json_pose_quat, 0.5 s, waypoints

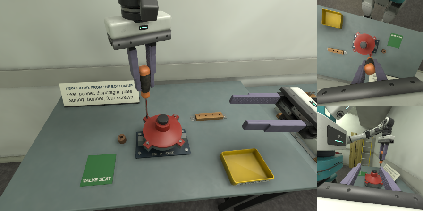R 374 -201 240, 0 100 0, 100 0 0, 71. L 470 40 249, 0 0 -100, -45 89 0, 29. Base. Head 0 46. Camera 150 0 489, 70 0 -72, 0 -100 0
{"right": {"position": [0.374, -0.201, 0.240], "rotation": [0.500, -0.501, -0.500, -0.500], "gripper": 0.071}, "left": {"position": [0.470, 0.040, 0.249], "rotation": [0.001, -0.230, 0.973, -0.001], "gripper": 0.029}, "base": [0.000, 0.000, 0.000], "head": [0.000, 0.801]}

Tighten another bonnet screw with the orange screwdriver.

{"right": {"position": [0.375, -0.201, 0.240], "rotation": [0.500, -0.500, -0.500, -0.500]}, "left": {"position": [0.469, 0.040, 0.250], "rotation": [0.000, 0.246, 0.969, -0.001], "gripper": 0.000}, "head": [-0.003, 0.800]}
